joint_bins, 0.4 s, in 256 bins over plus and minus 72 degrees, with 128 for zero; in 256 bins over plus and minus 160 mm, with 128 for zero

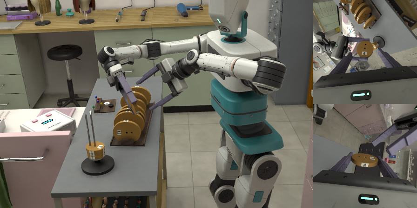R joints 86 13 -70 57 125 -80 -137, 517 90 267, -27 77 -58, 11 62 78, 95. L joints 144 58 -123 134 -98 43 -61, 469 115 318, 64 -44 -62, -28 62 -73, 102. Torso joints 402. Base. Camera 725 1531 994, -18 -88 -45, -97 23 -6

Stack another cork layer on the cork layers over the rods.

128 128 128 128 128 128 128 165 121 122 127 125 119 124 134 203 128 128 128 128
